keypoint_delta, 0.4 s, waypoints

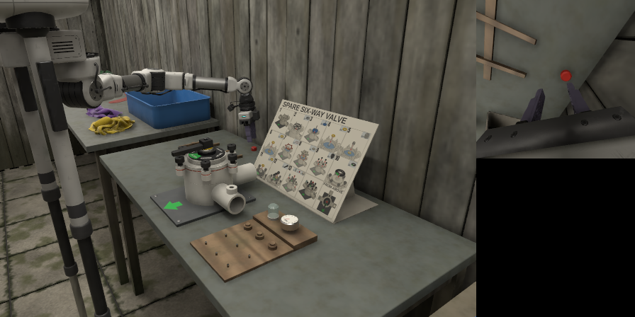R 43 482 1471, 12 99 -5, 34 1 94, 44. Base. Camera 1310, -1 37 93, 100 3 0

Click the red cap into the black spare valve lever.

R509520529495499498509499492 B500500500
